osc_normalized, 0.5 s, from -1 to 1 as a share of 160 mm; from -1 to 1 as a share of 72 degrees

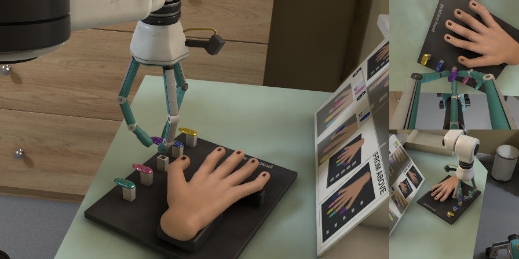R 501 -63 70, 0 0 -100, -60 -80 0, 20, tips 0 -18 199, 14 9 200, -13 8 199. Camera 513 -759 509, 6 86 -51, 100 -4 4

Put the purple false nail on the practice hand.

[0.161, -0.068, 0.038, -0.002, -0.003, -0.769, 0.93, 0.000, 0.000, 0.000, 0.000, 0.000, 0.000, 0.000, 0.000, 0.000]
